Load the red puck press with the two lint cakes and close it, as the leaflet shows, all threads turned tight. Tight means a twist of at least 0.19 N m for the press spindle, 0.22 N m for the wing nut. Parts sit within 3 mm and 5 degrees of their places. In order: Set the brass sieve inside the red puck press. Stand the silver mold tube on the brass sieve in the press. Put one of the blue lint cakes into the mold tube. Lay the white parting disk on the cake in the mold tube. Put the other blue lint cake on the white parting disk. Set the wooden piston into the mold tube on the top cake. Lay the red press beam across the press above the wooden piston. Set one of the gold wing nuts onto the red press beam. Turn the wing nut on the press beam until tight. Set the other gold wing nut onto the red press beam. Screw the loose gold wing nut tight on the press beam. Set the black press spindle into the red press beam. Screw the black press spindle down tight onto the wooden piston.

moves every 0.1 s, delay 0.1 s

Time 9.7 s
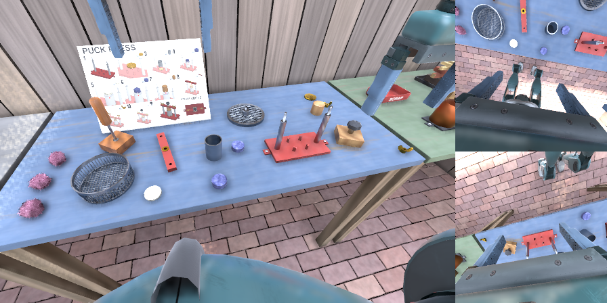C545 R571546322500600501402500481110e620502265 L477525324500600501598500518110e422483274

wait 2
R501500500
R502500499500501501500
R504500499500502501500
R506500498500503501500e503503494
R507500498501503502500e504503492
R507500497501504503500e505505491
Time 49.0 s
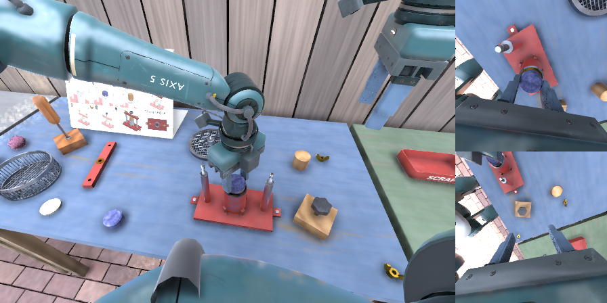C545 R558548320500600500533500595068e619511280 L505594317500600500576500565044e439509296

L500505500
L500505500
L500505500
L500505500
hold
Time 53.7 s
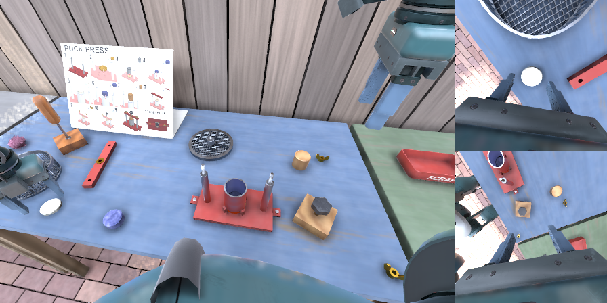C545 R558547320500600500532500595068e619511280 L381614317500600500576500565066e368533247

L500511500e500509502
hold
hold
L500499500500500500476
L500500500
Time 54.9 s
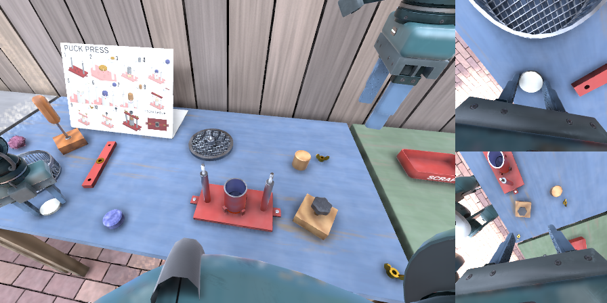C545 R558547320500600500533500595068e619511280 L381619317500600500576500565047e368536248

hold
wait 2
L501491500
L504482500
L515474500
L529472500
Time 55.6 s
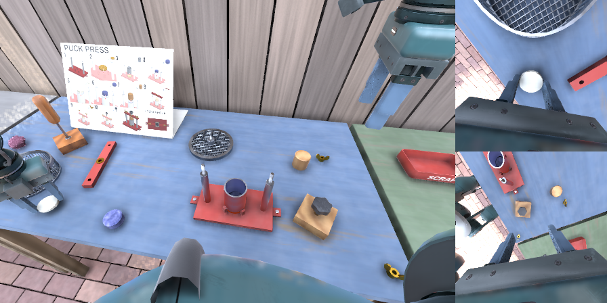C545 R558547320500600500533500595068e619511280 L383614317500600500576500565046e368535247

L540473501
L546477501
L550480500
L551481501e509486519
L551481501
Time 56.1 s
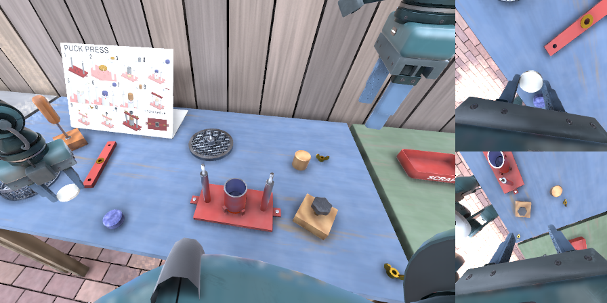C545 R558547320500600500533500595068e619511280 L405601317500600500576500565046e370530251

L550481500
L550481500
L550481501
L550481501e521484527
L550481500e524483527
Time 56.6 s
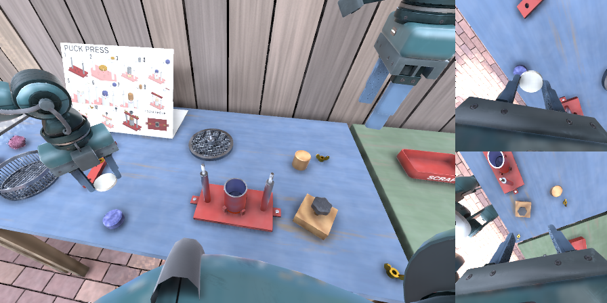C545 R558547320500600500533500595068e619511280 L432591317500600500576500565046e378523264

L550481500e527484527
L550481501e530485527
L550481501
L551481501
L550481501
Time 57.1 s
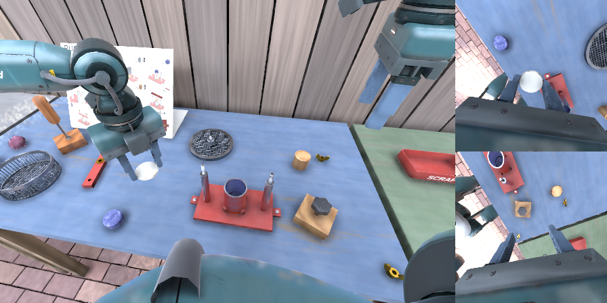C545 R558547320500600500533500595068e618511280 L459581317500600499576501565046e393515279

L551481501
L550481500501500500500e541485517
L550482500e542486515
L551486501e544491514
L551494501e544497513
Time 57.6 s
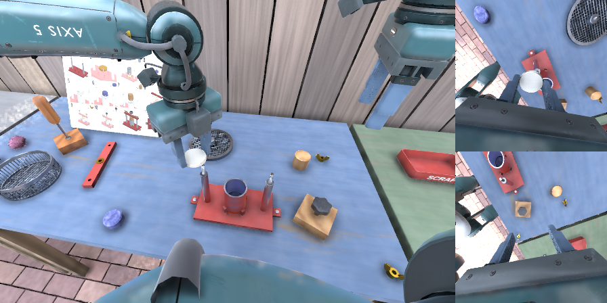C545 R558547320500600500532500595068e618511280 L486571317499600500576500565046e414508289

L545512500e540505513
L537529500e534513513
L522541500e522518511
L510543501
L502534500
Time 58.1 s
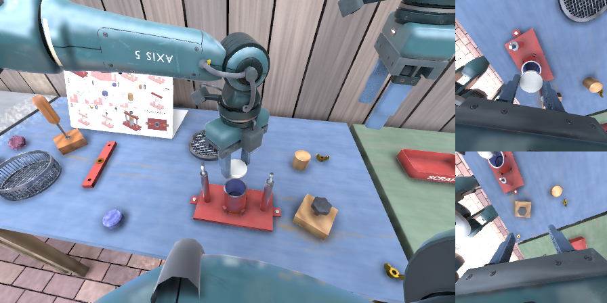C545 R558547320500600500533500595068e618511280 L505583317499600500576500565046e433511296

L500523500
L500511500
L500503500
hold
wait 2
L500502500
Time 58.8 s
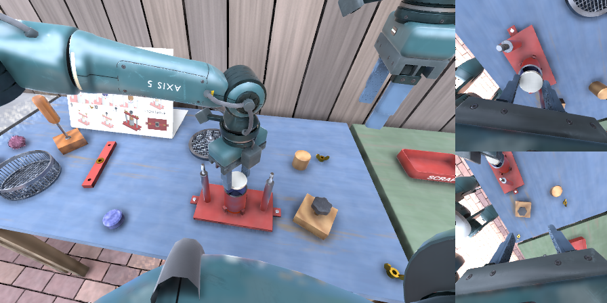C545 R558547320500600500533500595068e619511280 L505591317500600500576500565046e435517298

L499504500
L499506499
L499506499
L500506500
L500505500
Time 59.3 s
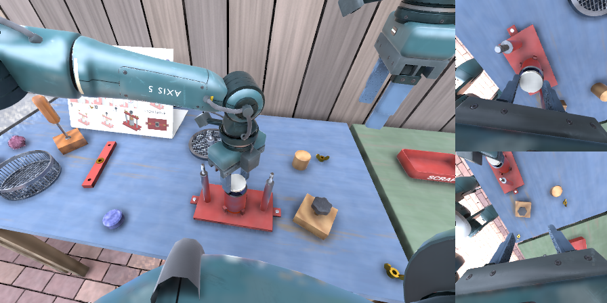C545 R558547320500600500533500595068e619511280 L505593317500600500576500565046e434518299

L500505500
L500506500
L500506500
L500505500
hold
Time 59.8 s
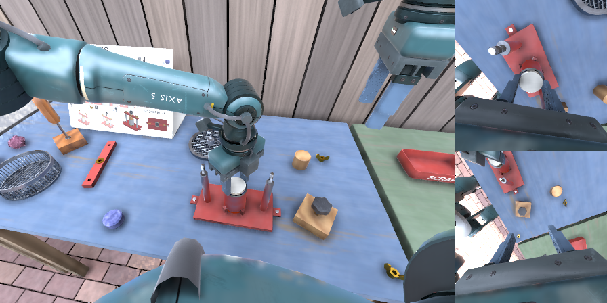C545 R558547320500600500533500595068e619511280 L505596317500600500576500565046e435519299

L500501500500500500514
hold
hold
hold
hold
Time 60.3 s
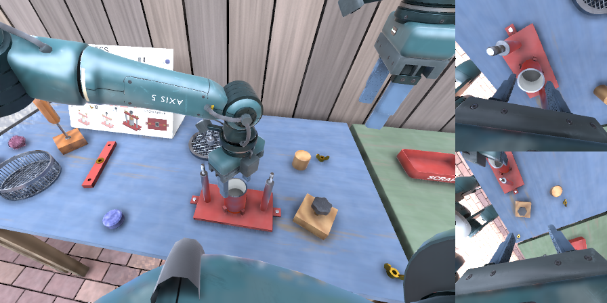C545 R558547320500600500533500595068e619511280 L505597317500600500576500565060e435520299

hold
L498491498
L494483495500500500503
L481481485
L468485475
L459491469e458485485
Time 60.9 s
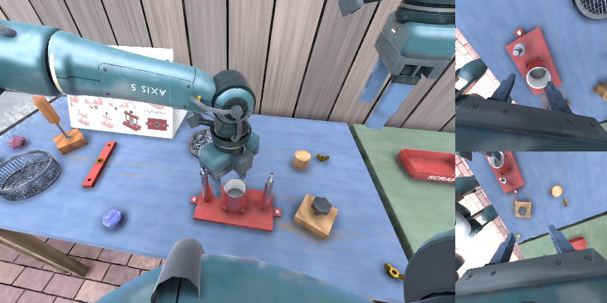C545 R558547320500600500533500595068e618511280 L499591313500600500576500565063e430516297

L455498468499500500500e456488482
L451503471
L449506476
L447509483
L446512489
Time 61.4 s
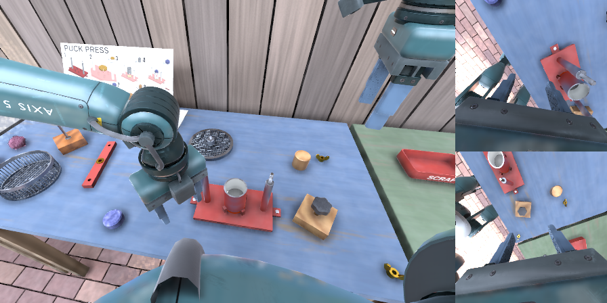C545 R558547320500600500533500595068e619511280 L474591298500600500576500565063e406512287

L445515496e454511467
L446517503e461512467
L448518511e466515469
L450520515e472516472
L452520518
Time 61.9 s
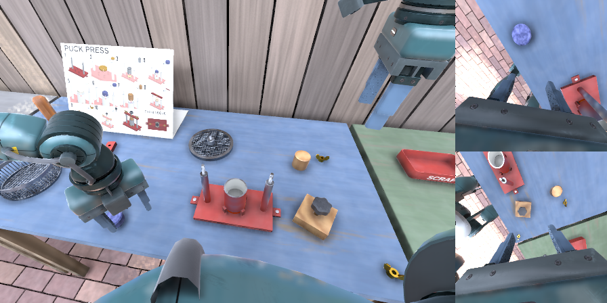C545 R558548320500600500532500595068e619511280 L446600300500600500576500565063e383519270

L457518517
L468514513
L479509509
L490504505
hold
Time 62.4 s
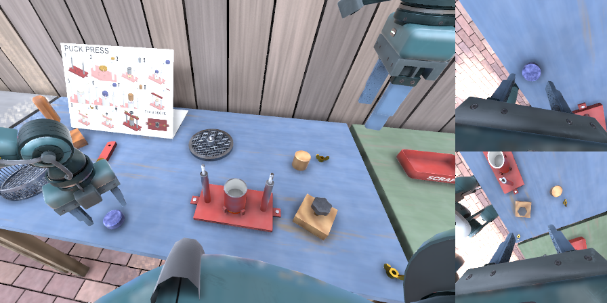C545 R558548320500600500533500595068e619511280 L428607307500600500576500565063e375525261

hold
hold
L500506500
L500512501
L500518501
L500519501
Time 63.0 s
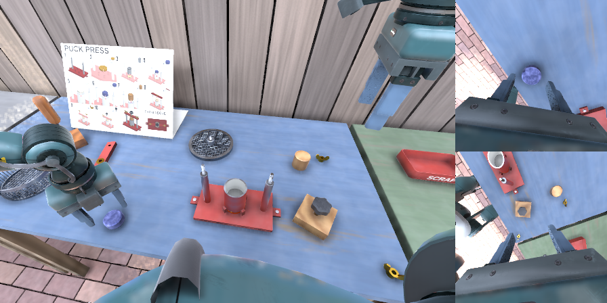C545 R558548320500600500533500595068e619511280 L428610307500600500576500565063e375526261

L500517500e500511503
L500513500e499512501
L500507500e499509500
hold
hold
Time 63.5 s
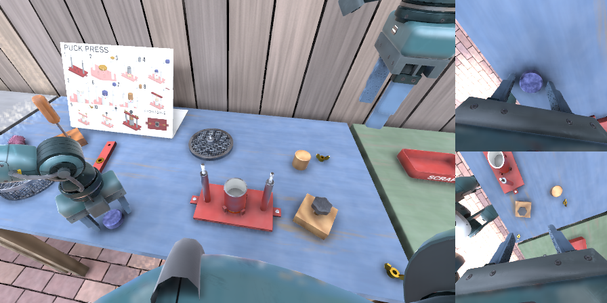C545 R558547320500600500532500595068e619511280 L428617307500600500576500565063e375531263

L500500500500500500479
hold
hold
hold
hold
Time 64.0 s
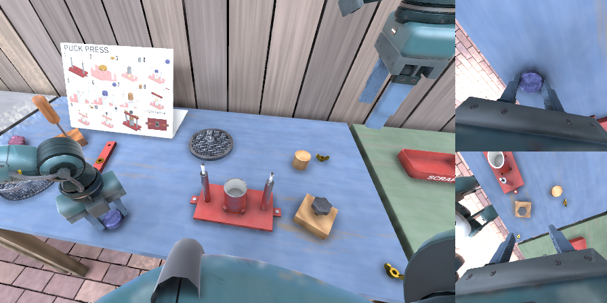C545 R558547320500600500533500595068e619511280 L428617307500600500576500565044e375531263

hold
L501492500
L503482499
L513474495
L524471490
L535471486
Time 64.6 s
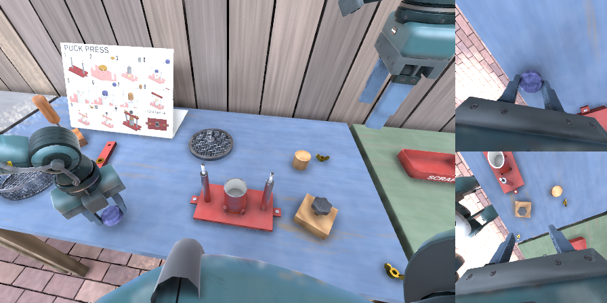C545 R558547320500600500533500595068e619511280 L432609306500600500576500565044e375529262

L541475484e517483520
L544479484500500500500e521481524
L546480486
L548481490
L549483495
